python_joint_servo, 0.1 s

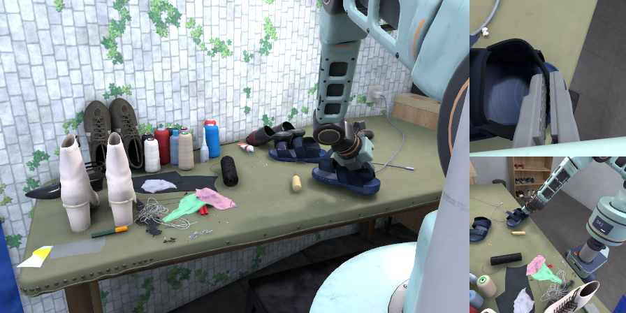R joints 16 67 -10 82 -77 35 -81, 616 -405 64, 7 -74 -67, -78 -46 43, 5. Torso joints 125. Camera -83 272 450, 87 -34 -36, -36 -93 1
arm.servo_j([0.275, 1.168, -0.173, 1.434, -1.343, 0.613, -1.414])
arm.gripper.move(0.005)
torso.move(0.125)

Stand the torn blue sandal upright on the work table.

arm.servo_j([0.259, 1.192, -0.190, 1.425, -1.361, 0.617, -1.379])
arm.gripper.move(0.000)
